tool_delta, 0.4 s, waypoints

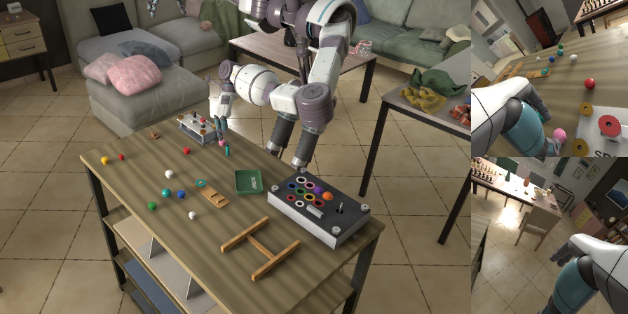R -310 550 1867, 1 100 0, -97 1 -25, 119, tips 21 -14 152, 30 130 154, 6 130 155. L -53 898 1381, -1 100 -1, 14 1 99, 23, tips 21 -28 153, 22 -88 155, 9 -54 93. Base. Camera 1862, 0 60 80, 100 0 0

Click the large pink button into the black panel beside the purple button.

R501499500500500500500t500500500i500500500 L500501536499499500501t500500500i500500500m500499500 B500500500
